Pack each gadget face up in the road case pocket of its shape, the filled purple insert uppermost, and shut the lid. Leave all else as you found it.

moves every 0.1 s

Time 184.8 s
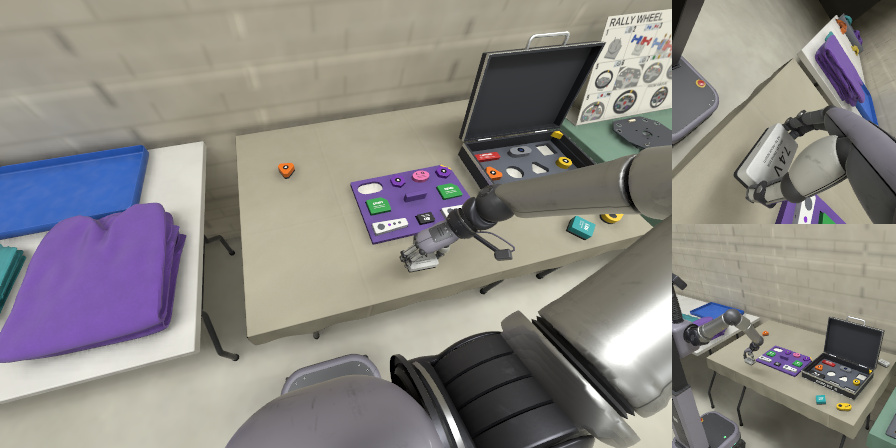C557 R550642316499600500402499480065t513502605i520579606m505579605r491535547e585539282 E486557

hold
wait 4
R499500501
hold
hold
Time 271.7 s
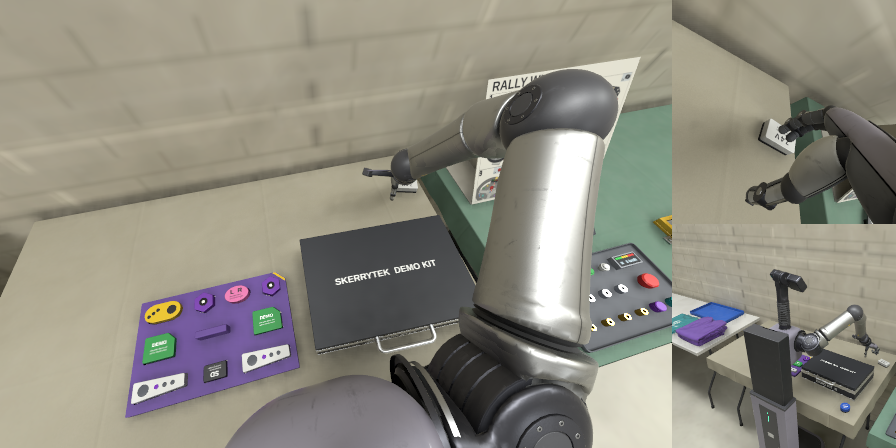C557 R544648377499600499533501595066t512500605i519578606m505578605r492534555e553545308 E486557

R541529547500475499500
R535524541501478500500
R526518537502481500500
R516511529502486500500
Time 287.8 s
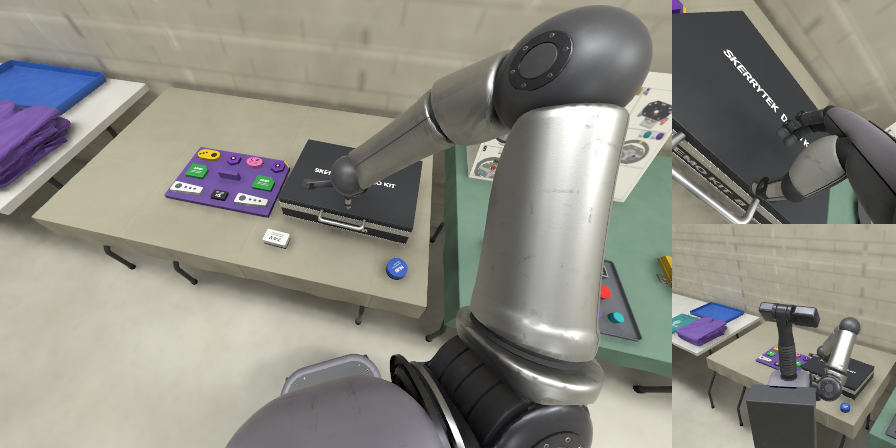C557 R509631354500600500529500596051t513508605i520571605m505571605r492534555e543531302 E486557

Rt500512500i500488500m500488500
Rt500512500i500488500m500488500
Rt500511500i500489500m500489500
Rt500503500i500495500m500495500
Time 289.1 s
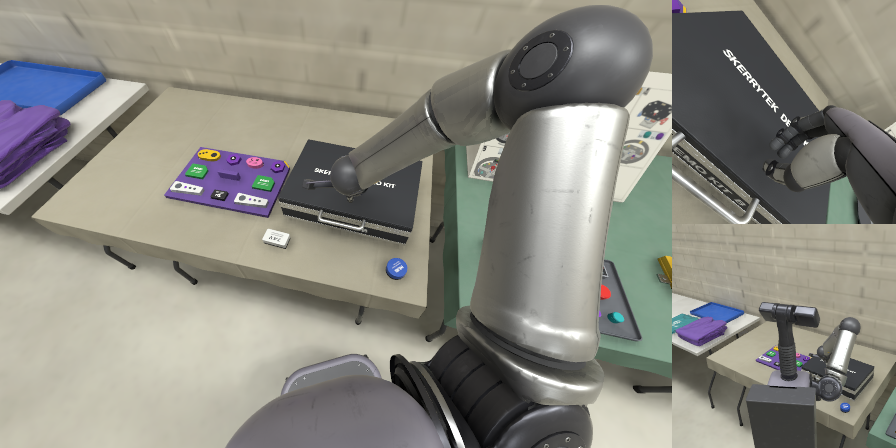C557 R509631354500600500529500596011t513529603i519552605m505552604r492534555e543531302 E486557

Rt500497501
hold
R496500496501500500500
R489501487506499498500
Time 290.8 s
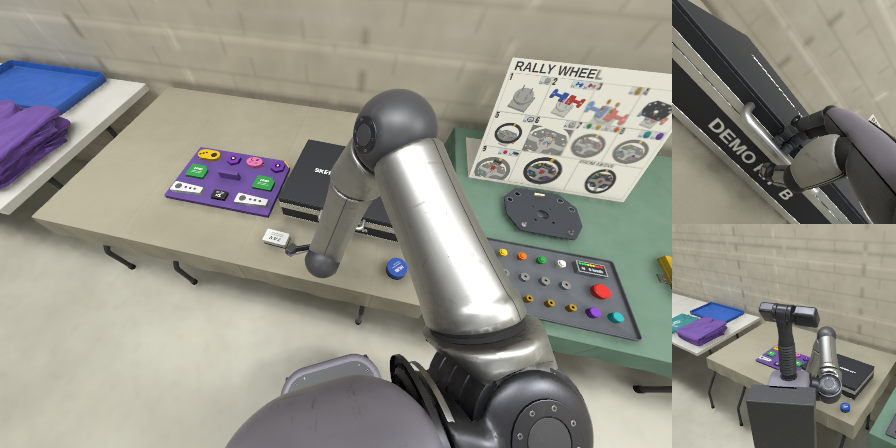C557 R500649345511591541525458587016t512525605i520554605m505553605r492534555e515550310 E486557

Rm500496500
Rt500505500i500496500m500496500
Rt500505500i500496500m500495500
Rt500505500i500496500
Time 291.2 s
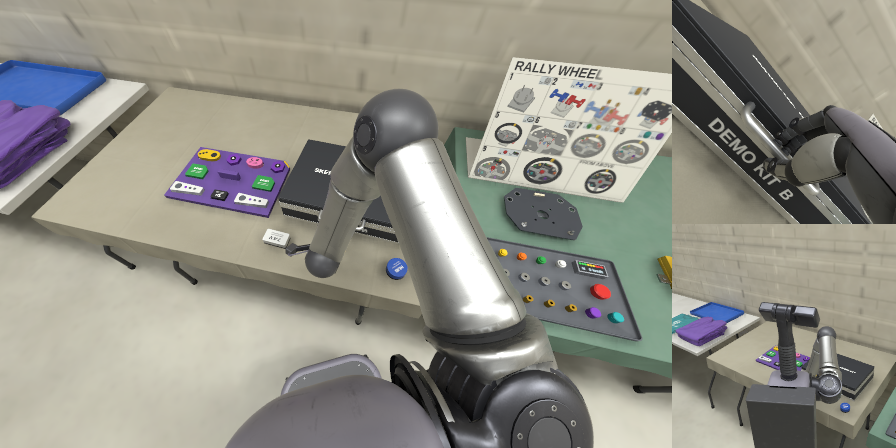C557 R500650345511591541525458587004t512531605i520549605m505548605r492534555e515550310 E486557

Rt500505500i500496500m500495500
Rt500505500i500495500m500495500
Rt500501500i500495500
Rt501509497i499497499m500497498
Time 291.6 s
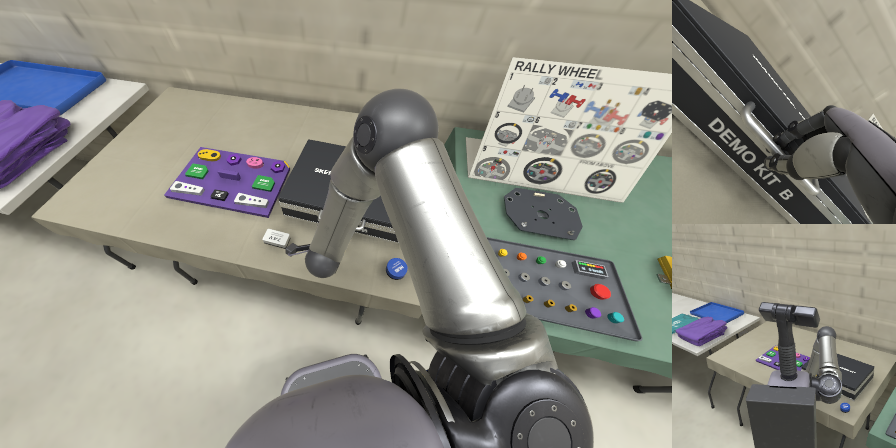C557 R500650345511591541525458587000t512533605i521546606m505544606r492534555e515550310 E486557

Rt503521490i497491496m499493495r500500498
Rt504531482i496486492m499488491
Rt504530482i497486492m499487492r500500497
Rt504527484i498485492
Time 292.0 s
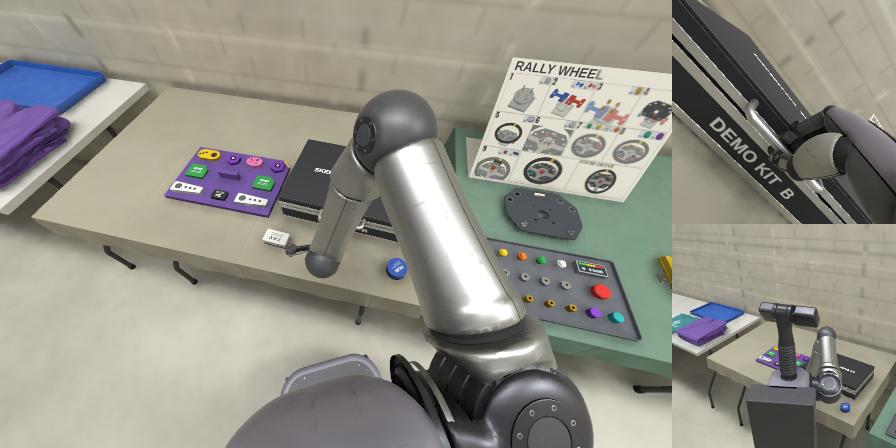C557 R500650344511591541525458587000t513540602i519545604m504541603r492534553e515551310 E486557

Rt504524486i498485493r500500498
Rr500500498
Rr500500498
R499492500i496487493r500500498
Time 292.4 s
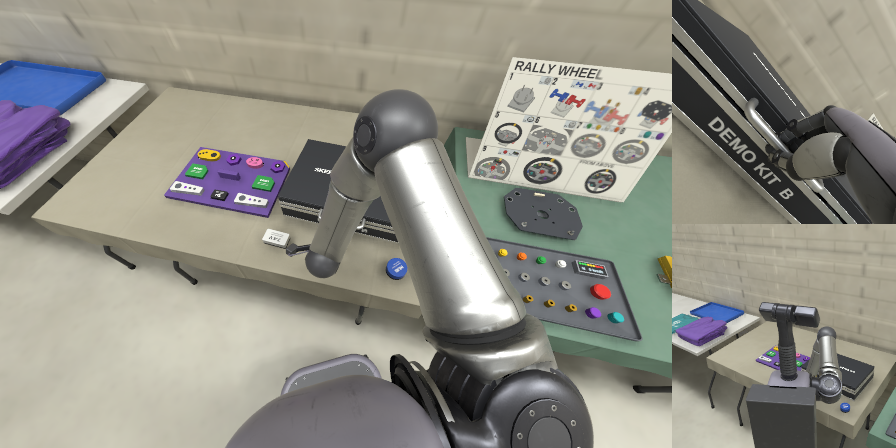C557 R500650345511591541525458587000t513540603i521544604m504539602r492534550e514550310 E486557

R499483501499499500500r500500498
R500469503i495487494r500501498
R500457505498499500500t502523487i494489495m500493496r500501498
R502445510498500500500i495488494e529453480
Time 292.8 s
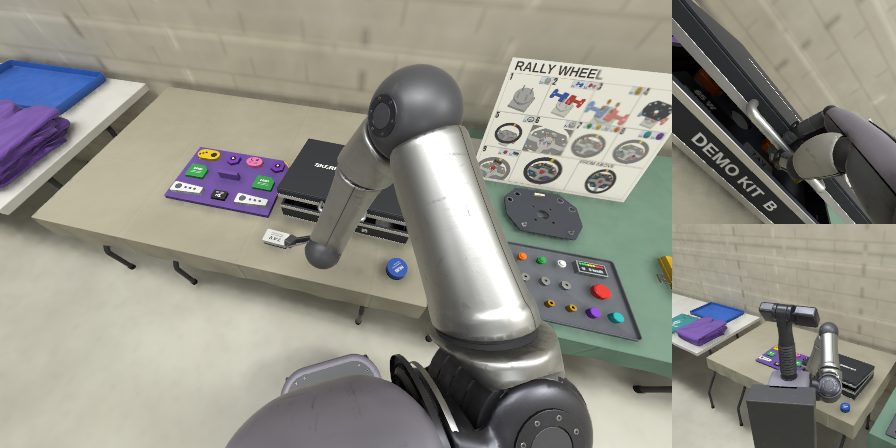C557 R501640346511591539525459588000t513541602i519545605m504538602r492535548e518543308 E486557

R504437516t504524486i499485493m500494497r500501499
R506433522498500501500m500494496
R506432527i495488494
R508434532500500500500i498484492
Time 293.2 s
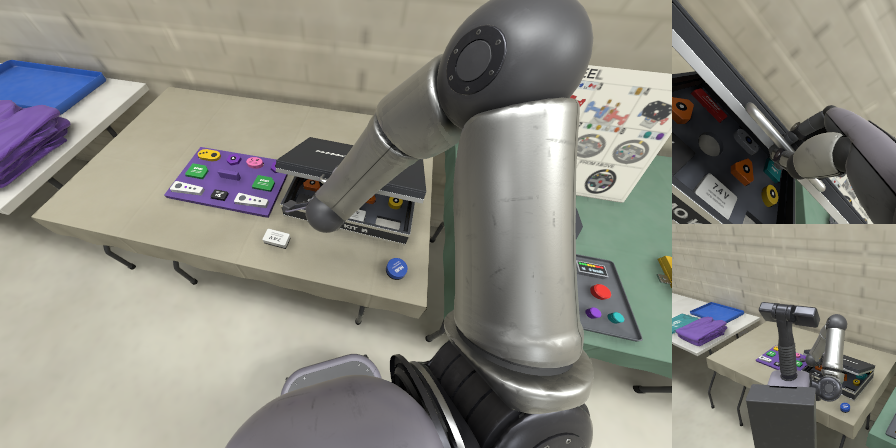C557 R503620354510592537525461589000t513543602i516547605m504538601r492536547e529528299 E486557

R510435536m500495497
R511439541502500499500
R511442544503500499500i497485493m500494497
R512446548504499499500t503521487
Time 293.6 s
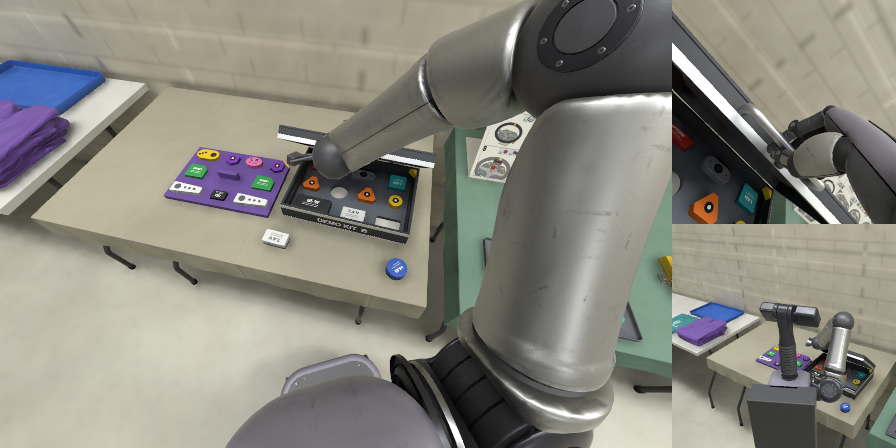C557 R507602367511592538525460588000t513544601i518547605m504538602r492536547e537521291 E486557

R513450551505499499500
R515454554506500499500i500481491
R516459557507500498500m500494497
R516464560508500498500
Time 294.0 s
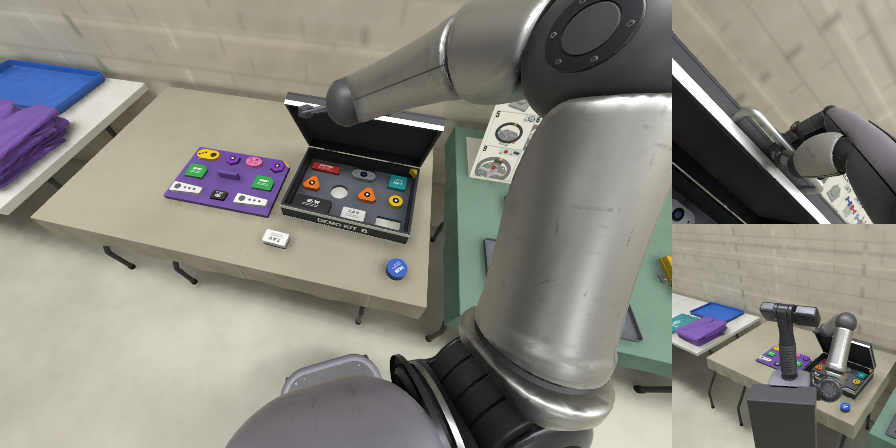C557 R512589386512590543524456586000t513544601i518547605m505539602r492536547e539522292 E486557

R516466561509500497500
R516472563510500497500m499493496
R516477564511500497500i498482491
R516483564512500497500
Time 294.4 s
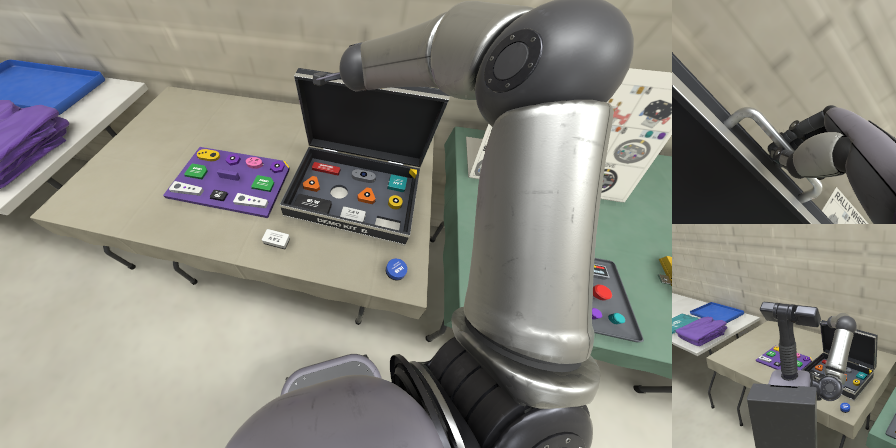C557 R518584408514586550523448582000t514543602i519547605m505539602r492536547e538530300 E486557

R516488564513500497500
R515491559513500497500i497485493m499492495
R513494552513500497500
R510495541511500497500t503523486i498485493
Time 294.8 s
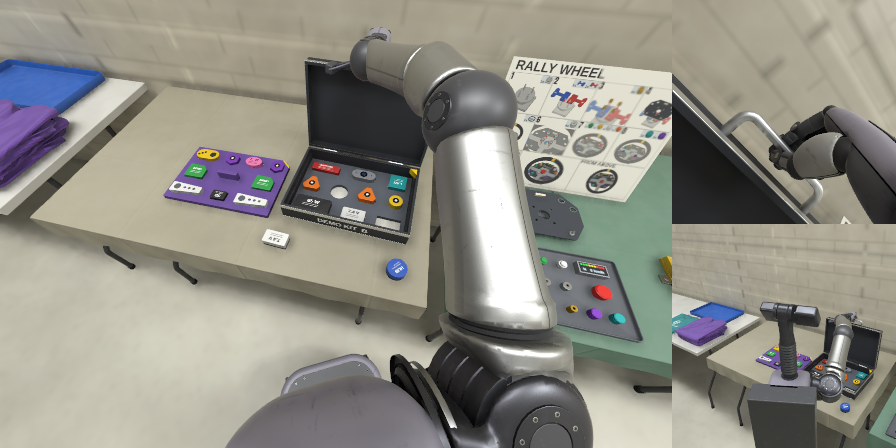C557 R524585428517579559521439576000t512541602i516546605m504537602r492536547e533547311 E486557

R508494529509500498500
R505491516507500499500
hold
hold
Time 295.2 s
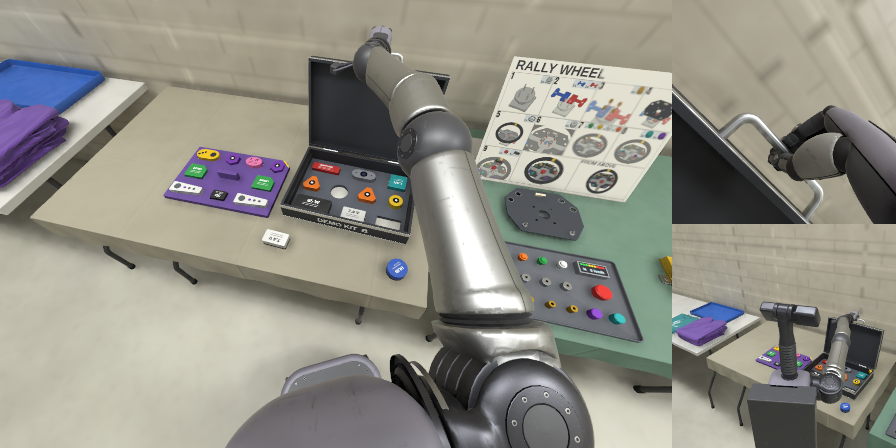C557 R526586435517575564520434572000t512539603i514545604m504536601r492536547e530561315 E486557

hold
hold
R501494498t504525486
Rt502512495i502493497m500498498
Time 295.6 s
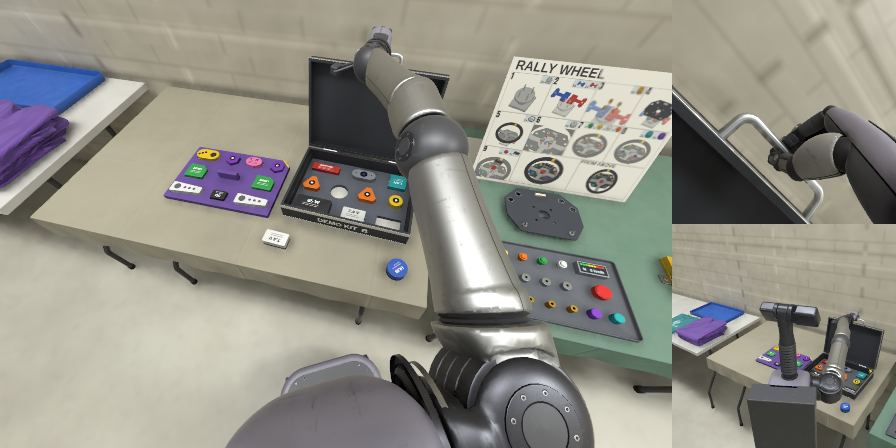C557 R526587435517575564520433572000t512539603i514545604m504536601r492536547e529562316 E486557

Rt500499500i500501500m500501500
Rt500498500i499502500m500502500
Rt500498500i498503500m500503500
Rt499500499i498504500m500503500
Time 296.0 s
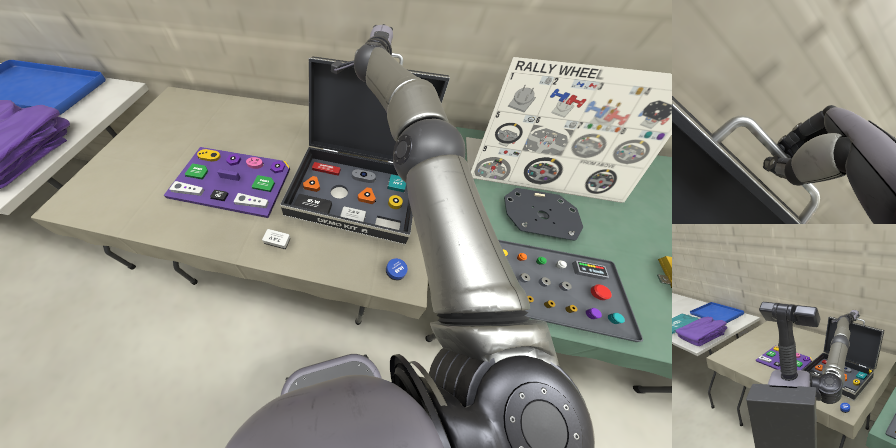C557 R526585436518574565520433571000t513531605i514547604m504539602r492536547e529564316 E486557

Rt499493499i500511501m500513501r500499503
Rt499491499i503509501m500516502r500499504
Rt500490499i504506501m501516502r500499505
Rt500494500m501508502r500499505
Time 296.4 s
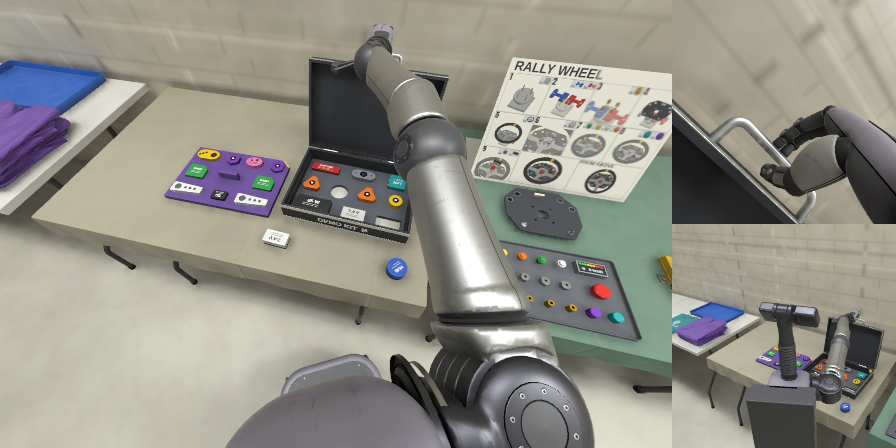C557 R526585436518574565521433571021t512522604i517556605m504556604r492534552e529564317 E486557

Rt500498501i503500500m502502501r500499504
Ri503500500
Rm501500500
hold
hold
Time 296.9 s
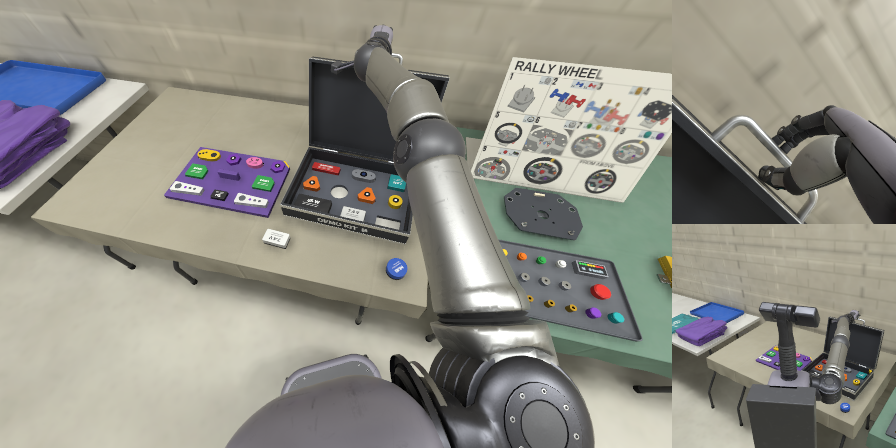C557 R526585436518574565521433571023t512521605i520556606m506557605r492534555e529564317 E486557

R497493494
R495485487
R492476473
R489473459
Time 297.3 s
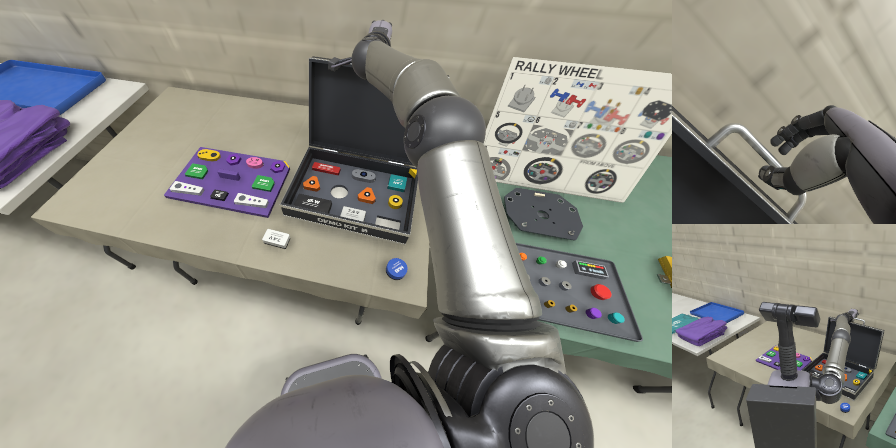C557 R524581431518574565520433571023t512521605i520556606m506557605r492534555e531555315 E486557

R487477445498500500500
R484486436496500501500
R484503435489500503500e515450467
R486522440480500505500e516466475
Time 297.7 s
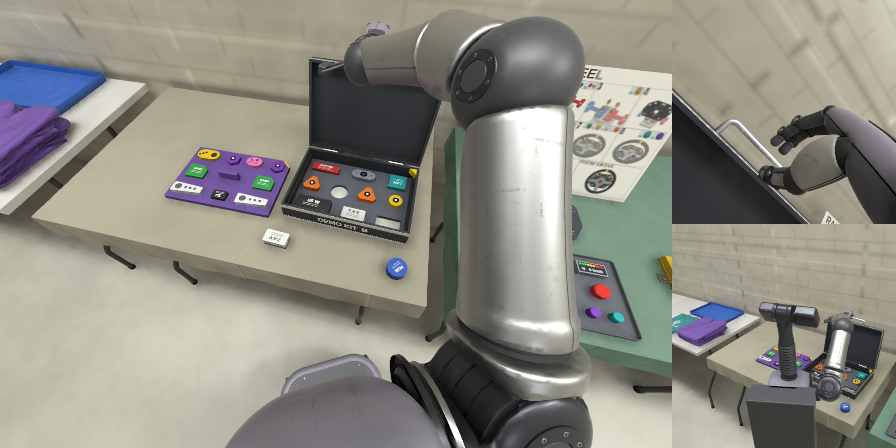C557 R520577415517577562521436574023t512521605i520556606m506557605r492534555e535533304 E486557

R488538447471500507500e516482485
R489549453465500509500e517495495
R489553457464500510500e519505502
R489552459464499510500
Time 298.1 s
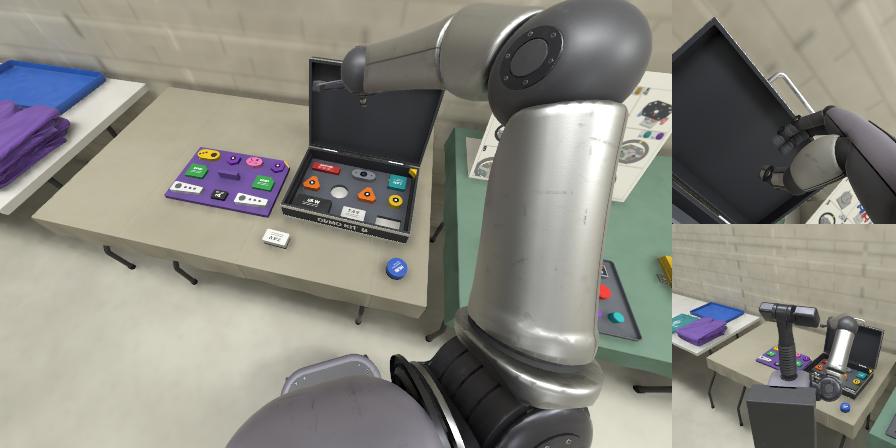C557 R517592398509594533526466590023t512522605i520556606m506557605r492534555e540529301 E486557

R491545465469499508500
R493535472475499507500
R495523481484500504500
R497511489491500503500
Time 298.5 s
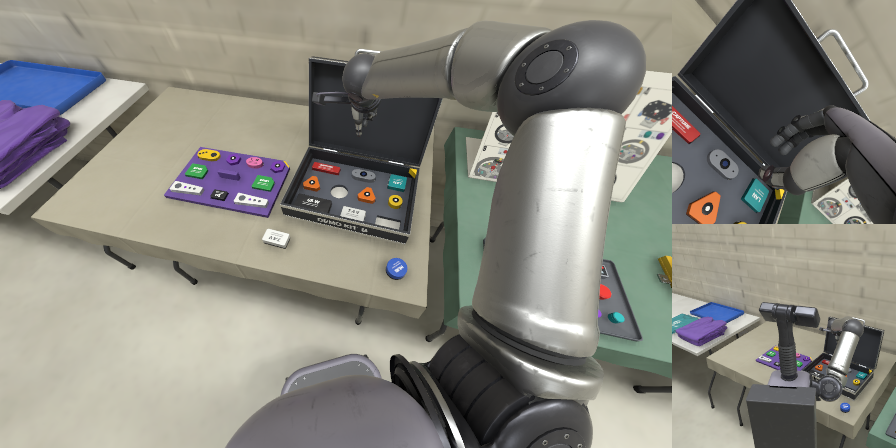C557 R514606387501600502527498596023t512522605i520556606m506557605r492534555e545534303 E486557

R498504495
hold
hold
R499500498i500501500
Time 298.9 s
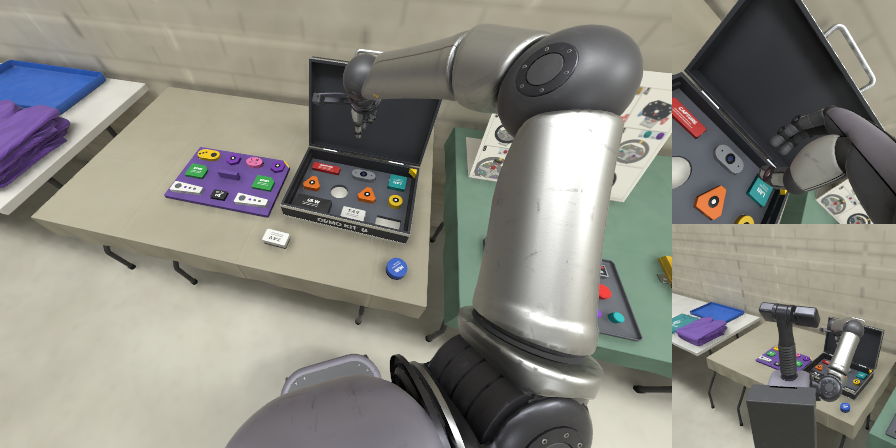C557 R514606386500600500527500596023t512522605i520556606m506557605r492534555e546535304 E486557

R496506490500498500500t500492500i500509500m500509500
R493514480500495500500t500485500i500515500m500515500
R488526467500491499500
R484536455500488499500
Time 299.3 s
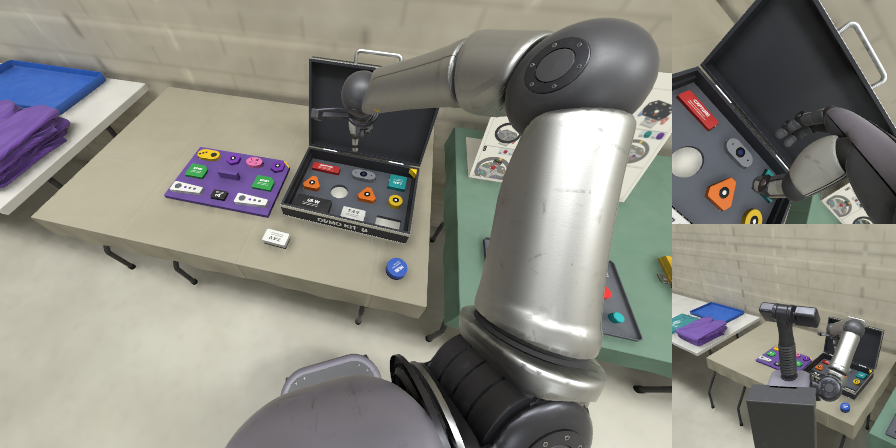C557 R511612380500600500521500598049t512509605i520570606m506570605r492534555e547533303 E486557

R481543447500485500500
R480546443500484500500i500501500
R480548441500484500500
R480548440499484500500
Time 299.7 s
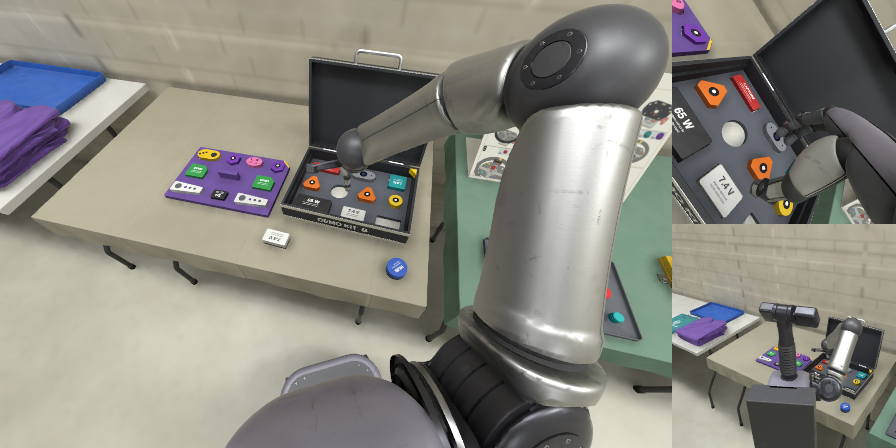C557 R505627362501600501504499600053t512507605i520572606m506572605r492534555e545531301 E486557

R479548440499484501500e504518514
R479548441499484501500e507527519
R480548444500485501500
R481548450500486501500
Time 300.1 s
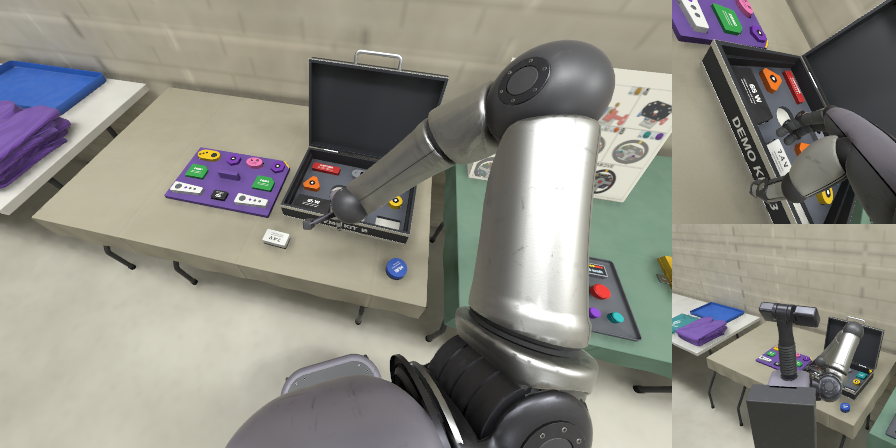C557 R499644343500600500486500599053t512506605i520572606m506572605r492534555e546538307 E486557

R486543464500490501500
R491536479
R496523490500497500500
hold
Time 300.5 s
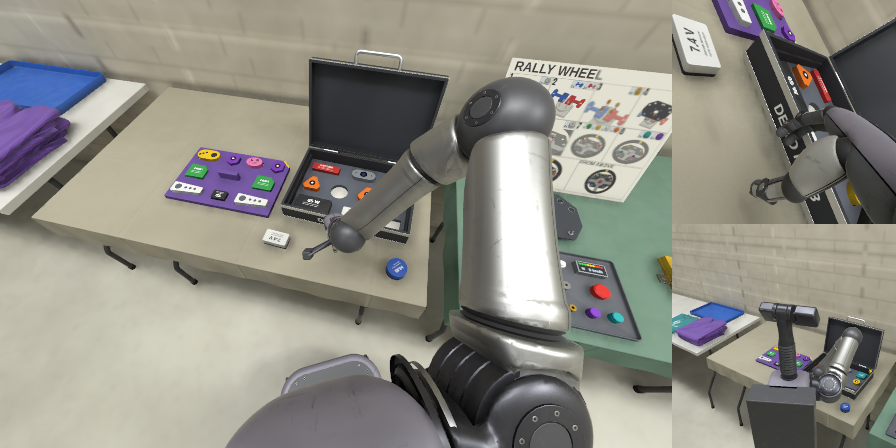C557 R496655336500600500479500598053t512506605i520572606m506572605r492534555e544548312 E486557

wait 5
R499500500
hold
R499500500
hold
hold
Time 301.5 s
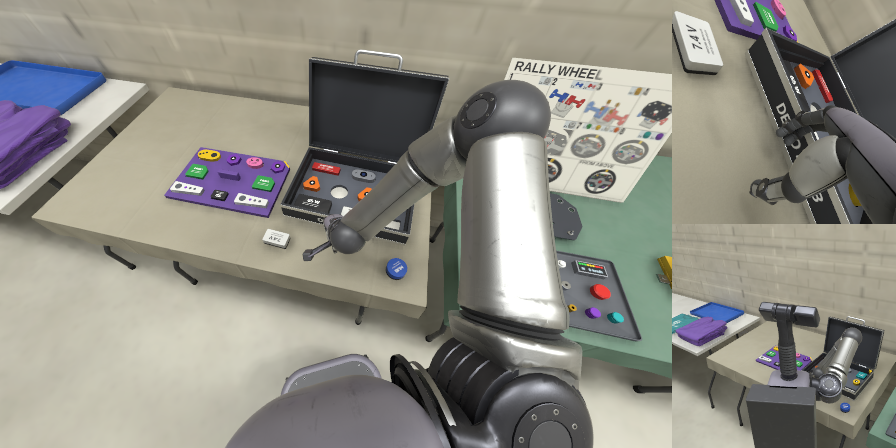C557 R496655336500600500479500598053t512506605i520572606m506572605r492534555e544549313 E486557

B500502498
B502509494
B504519487
B506529479
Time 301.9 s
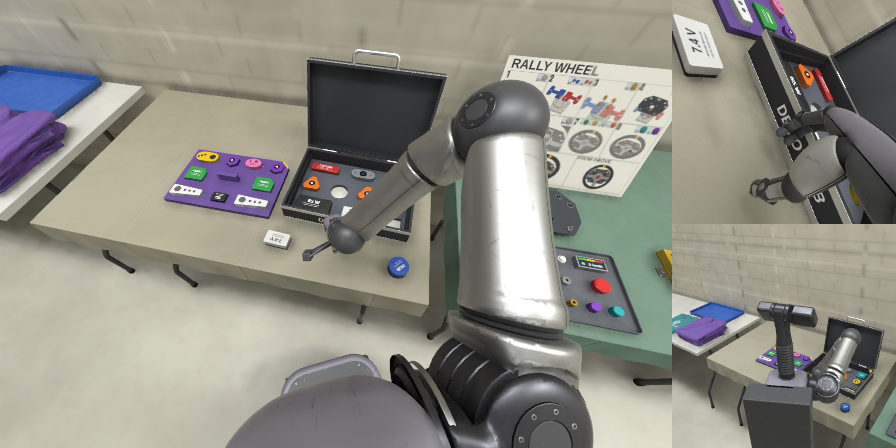C557 R495655336500600500479500598053t512506605i520572606m506572605r492534555e543549313 E486557

B508538472
B510546467
B511552462
B513558457
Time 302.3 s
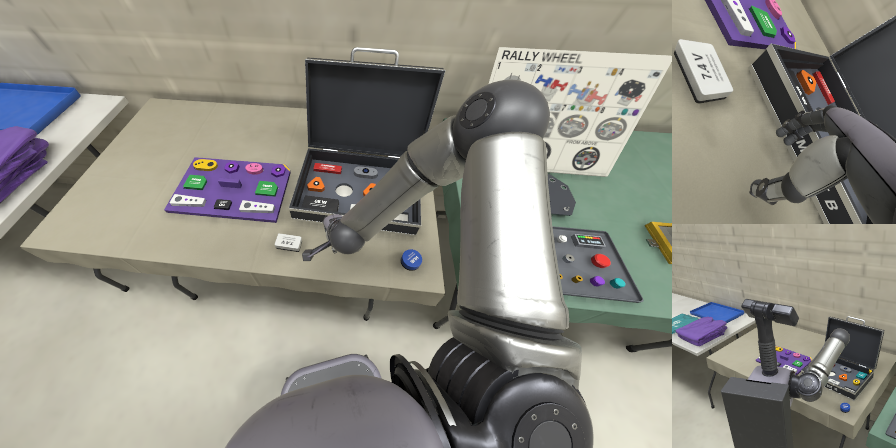C557 R496655336500600500479500598053t512506605i520572606m506572605r492534555e545549314 E486557

B514563453
B515566451
B516568450
B516568450
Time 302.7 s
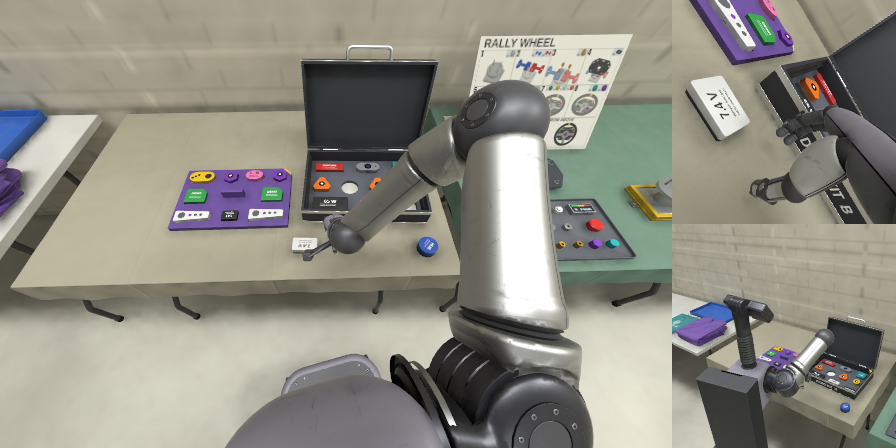C557 R496655336500600500479500598053t512506605i520572606m506572605r492534555e546549314 E486557

B515566451
B514563453
B513559457
B512553461
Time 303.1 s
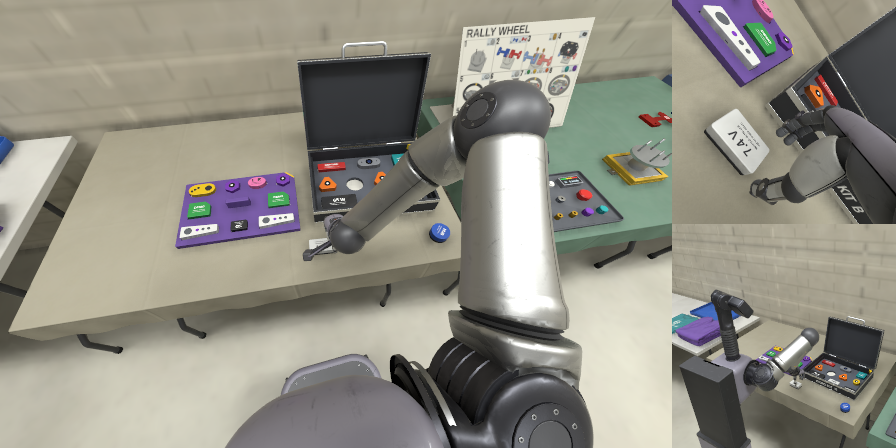C557 R496655336500600500479500598053t512506605i520572606m506572605r492534555e544549313 E486557

B510546466
B508539471
B506530478
B504520485
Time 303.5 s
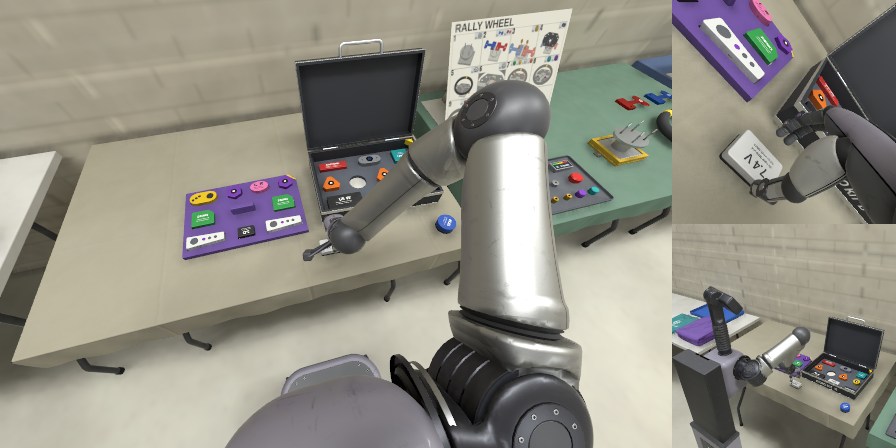C557 R497655336500600500479500598053t512506605i520572606m506572605r492534555e545549313 E486557

B502510492
hold
hold
hold
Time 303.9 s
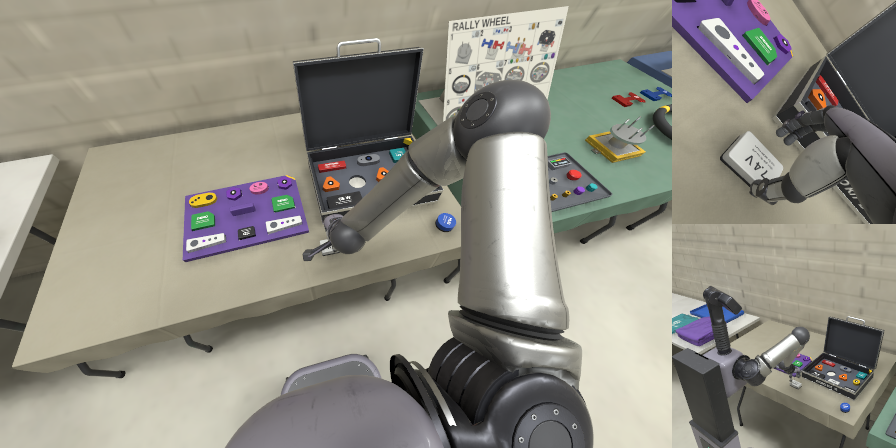C557 R496655336500600500479500598053t512506605i520572606m506572605r492534555e543549313 E486557

hold
R499501499m500499500
R500508500t501503500i500499500m500498500
R501516501t501510500i500496500m500495500r500500499
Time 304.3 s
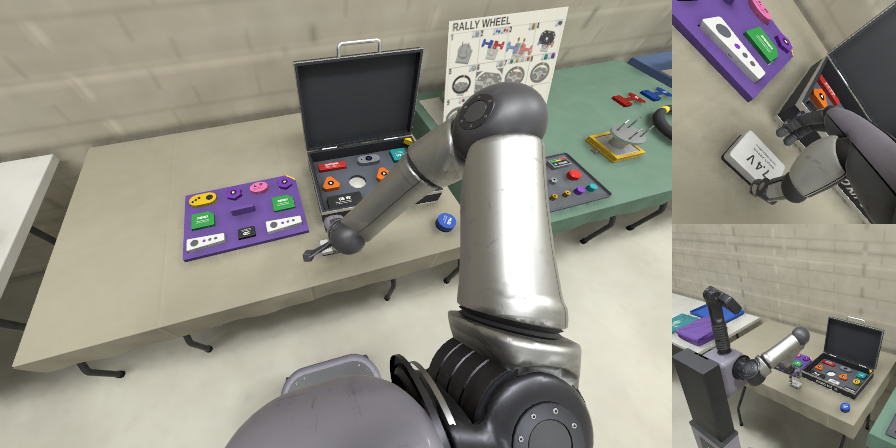C557 R496657336500600500479500598051t512508605i520571606m506571605r492534555e544550313 E486557

R501522501t501504500i500499500m500498500r500500501
R500523501t500499500m500501500
R499517500r500500501
hold
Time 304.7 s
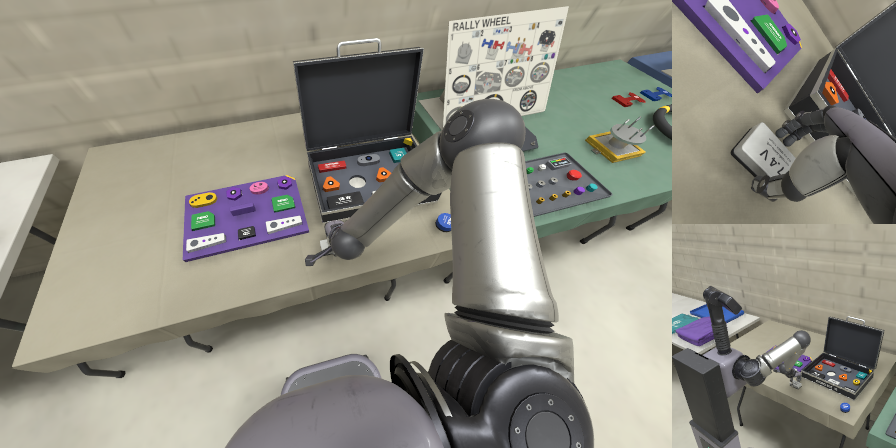C557 R496663337500600500479500598048t513510605i520570606m506570605r492534556e542556315 E486557

hold
hold
hold
Rt500504500i500496500m500496500
Rt500505500m500495500
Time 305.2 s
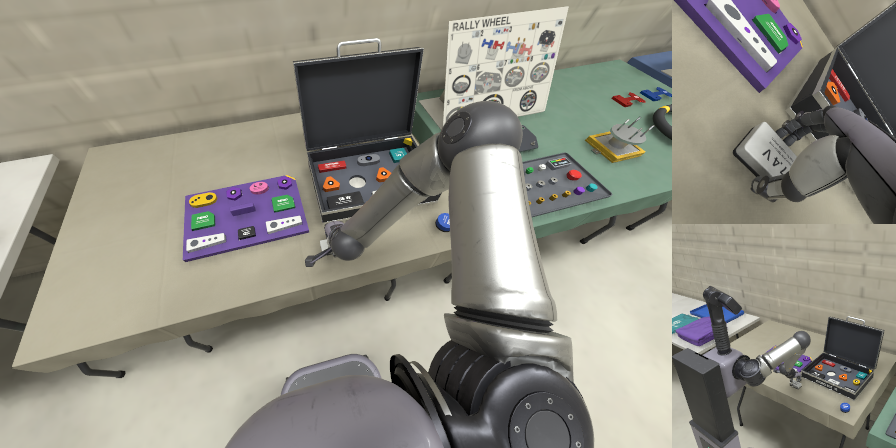C557 R496664337500600500479500598048t513509605i520570606m506570605r492534556e542557315 E486557

Ri500496500m500495500
Rt500504500i500495500m500495500
Rt500504500i500495500m500495500
Rt500504500i500494500m500495500
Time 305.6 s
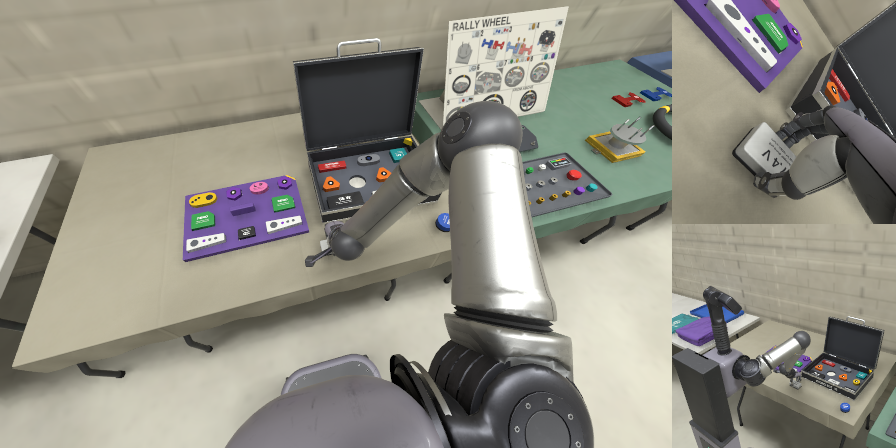C557 R496664337500600500479500598037t513514605i520563606m506564605r492534556e542557315 E486557

Rt500502500i500498500m500499500
Rt500509498i499496499m500497499r500500498
Rt501516497i499493498m499494498
Rt501518496i499492498m499492497r500500497
Rt502518496i499490498m500491497
Rm500491498r500500498
Rt501518496r500500498
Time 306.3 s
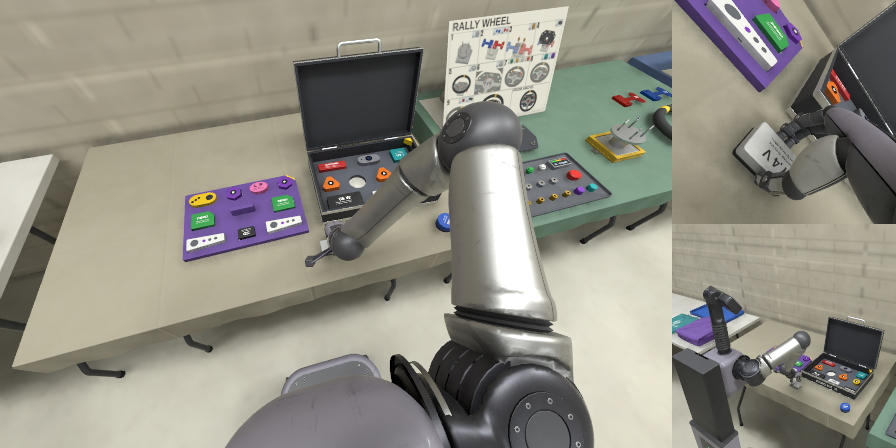C557 R496664337500600500479500598035t513515604i520563605m505563605r492534552e542557315 E486557

Rr500500498
R500497499
R500486499r500500498
R501472500
R505453504
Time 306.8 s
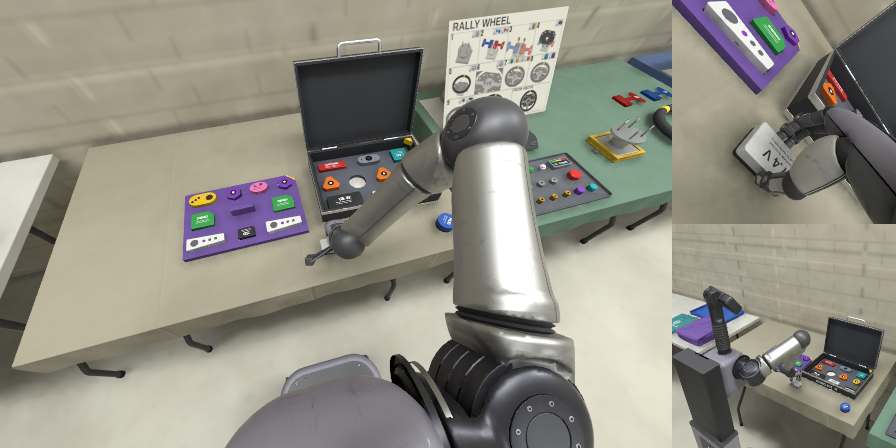C557 R497661337500600500479500598035t513515604i520563605m505563605r492534550e543554314 E486557

R513442511499500500500r500501498e520449474
R529446523
R546460534497500499500
R557477543497500499500
